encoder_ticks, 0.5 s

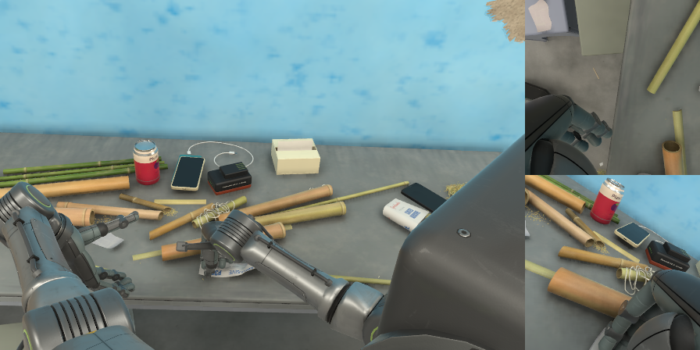R joints 20 -8 77 -33 -62 52, 698 -187 818, 14 5 -99, 80 -60 8, 4, tips 18 45 148, 24 66 149, 5 66 149, -15 65 145, -33 66 130. L joints 53 1 38 41 -86 101, 749 -21 944, -6 -94 -33, 7 -34 94, 114, tips 18 13 147, 25 -124 148, 5 -125 149, -15 -125 145, -33 -123 122. Torso joints 893. Camera 75 338 1641, 55 -61 -57, -71 -70 5
2276,1953,2919,1668,1340,2641,4,18,45,148,24,66,149,5,66,149,-15,65,145,-33,66,130,2646,2056,2481,2510,1066,3194,114,18,13,147,25,-124,148,5,-125,149,-15,-125,145,-33,-123,122,893

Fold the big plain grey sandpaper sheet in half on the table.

2276,1956,2909,1673,1344,2645,0,19,51,146,24,64,148,5,66,149,-14,62,145,-33,64,130,2646,2056,2481,2510,1066,3195,114,18,13,147,25,-124,148,5,-124,149,-15,-125,145,-33,-123,122,892
